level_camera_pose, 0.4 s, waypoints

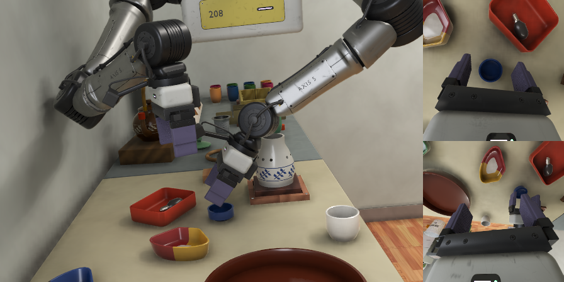R -83 215 824, 2 100 -1, -34 1 94, 94. L -29 360 952, -60 80 -1, -1 0 100, 80. Base. Camera 424, -3 26 97, 99 10 0
R479554456502600499466501594094 L493590488440580499499500600080 B500500500

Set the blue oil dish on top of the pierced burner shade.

L493600488440580499499500600080
